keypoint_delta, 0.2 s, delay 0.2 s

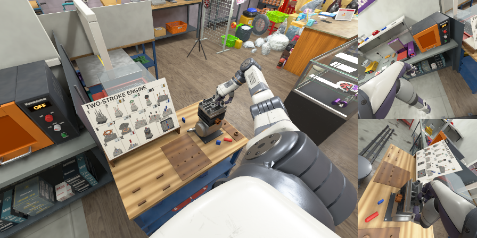R 230 574 643, -1 100 0, -98 -1 -20, 12, tips 17 28 107, 17 66 108, 7 44 74, -10 40 66, -21 39 59. L -575 301 -156, 12 98 12, 70 0 -71, 96, tips 15 12 123, 21 -106 124, 4 -106 125, -13 -107 122, -28 -104 102. Base. Head -44 47. Camera 816, 0 73 68, 100 0 0

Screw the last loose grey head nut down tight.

R500500500492500497509500503t501505500i501491500m500499499r500500500l500500500 L500500500 B500500500
